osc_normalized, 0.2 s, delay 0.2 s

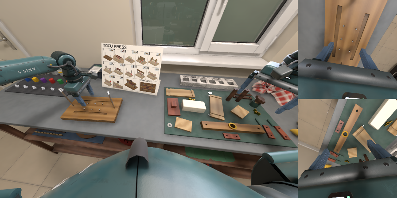R 329 -431 218, 0 1 -100, 85 52 1, 110. L 508 292 101, -1 0 -100, -99 15 1, 76. Base. Camera 109 -6 483, 69 -6 -72, -8 -100 0

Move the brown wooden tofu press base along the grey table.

[0.000, 0.000, 0.000, 0.000, 0.000, 0.000, -1.00, -0.007, -0.005, -0.070, 0.000, 0.000, 0.000, -0.38, 0.001, 0.002, 0.000]
